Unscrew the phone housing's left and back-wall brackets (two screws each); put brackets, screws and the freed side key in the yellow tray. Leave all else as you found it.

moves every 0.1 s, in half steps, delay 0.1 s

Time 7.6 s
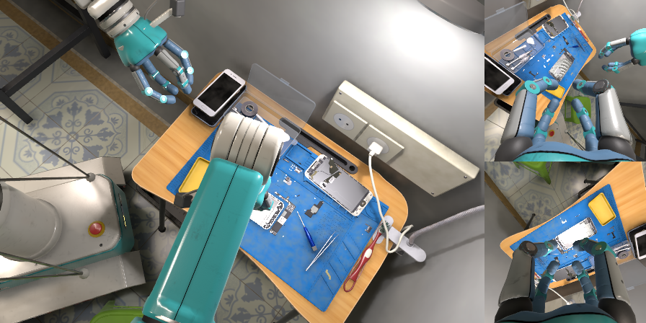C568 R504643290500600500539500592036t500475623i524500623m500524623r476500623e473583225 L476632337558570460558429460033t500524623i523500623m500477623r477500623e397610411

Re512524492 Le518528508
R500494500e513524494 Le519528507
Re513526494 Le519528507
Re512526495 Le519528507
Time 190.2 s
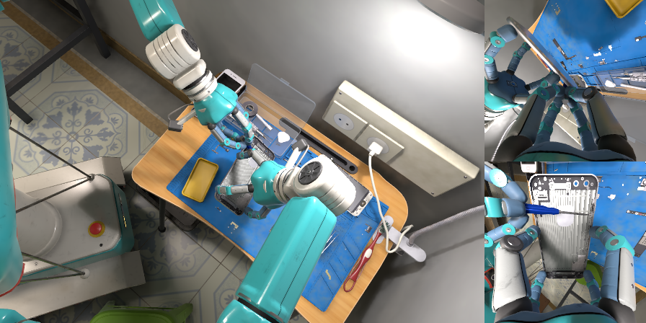C568 R507663303450582527516540410096t500445624i553500624m500554623r444500624e491619230 L506657324559569457436572527003t500508623i509500623m500491623r490500623e438615409

L497494503i488502493m502512493r513502493
L497496500i488502493m502512493r513502493
Li488502493m502512493r513502493
Li488502493m502512493r513502493
Li488502493m502512493r513502493
Li488502493m502512493r513502493
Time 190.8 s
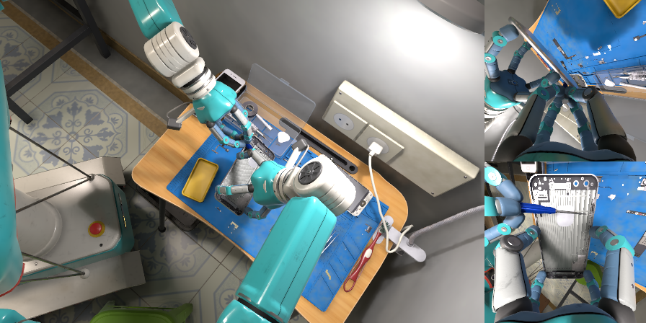C568 R507663303450582527516540410096t500445624i553500624m500554623r444500624e491619230 L506656325559568457436572527003t500508623i509500623m500491623r490500623e438615410

Li488502493m502512493r513502493
L500498497i488502493m502512493r513502493
Li488502493m502512493r513502493
L503500497i488502493m502512493r513502493
Li488502493m502512493r513502493
L501500499i488502493m502512493r513502493
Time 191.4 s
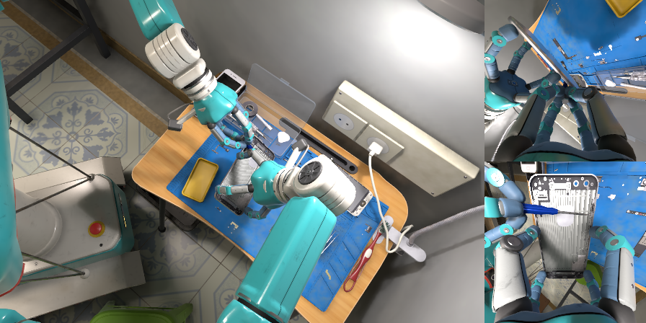C568 R507664303450582527516540410096t500445624i553500624m500554623r444500624e491619230 L506657324559568457436572527003t500508623i509500623m500491623r490500623e438615409

Li488502494m502512494r513502493
Li488502494m502512494r513502493
Li488502494m502512494r513502493
Li486502492m502514492r514502492
Lt501490495i485502491m502516491r516502491
L497496500t501489494i483502490m502517489r518502489
L496494501i483502490m502517489r518502489
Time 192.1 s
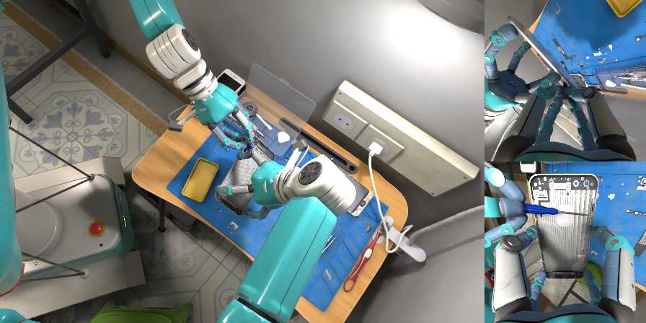C568 R507664303450582527516540409096t500445624i553500624m500554623r444500624e491619230 L506657324559568457436572527003t500508623i508500623m500491623r490500623e438615409

L497492503t501491495i486502492m502514492r515502492
L499494501t500493496i488502494m502512494r513502494
Li488502493m502512493r513502493
L500500497i488502493m502512493r513502493
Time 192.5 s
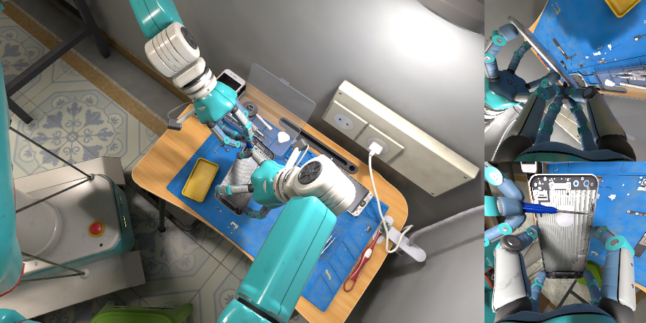C568 R507663303450582527516540410096t500445624i553500624m500554623r444500624e491619230 L506657325559568458436572527003t500508623i509500623m500491623r490500624e438615409

L502502496i488502493m502512493r513502493
Li488502493m502512493r513502492
L500498500i488502493m502512493r513502492
Li488502494m502512494r513502493
